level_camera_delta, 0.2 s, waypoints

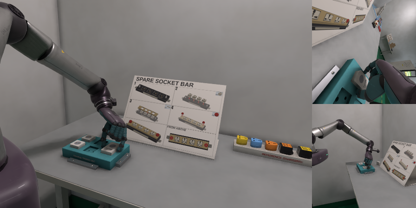R -143 361 679, -15 90 -40, 93 0 -37, 31, tips 14 15 124, 15 79 125, 7 44 67, -10 41 59, -22 40 53. Base. Camera 412, 1 28 96, 100 -5 0

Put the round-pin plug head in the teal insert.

R499490501500500500499t500500500i500500500m500500506r500499505l501500504
